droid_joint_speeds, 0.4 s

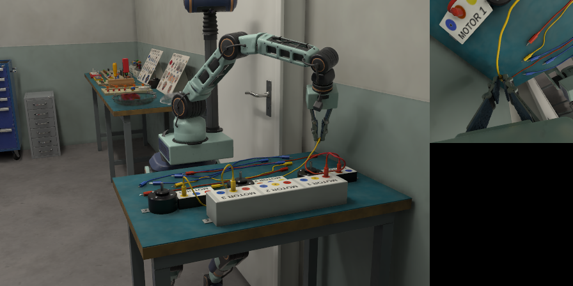R joints -24 42 7 59 14 91 52, 484 333 940, -34 17 -93, -40 -92 -3, 11. Torso joints 218. Base. Camera 1827 -480 1333, -92 30 -26, 32 95 -2

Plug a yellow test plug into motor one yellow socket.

[-0.23, -0.24, -0.18, 0.11, -0.45, -0.33, 0.06, 1.00, 0.000, 0.000, 0.000, 0.000]
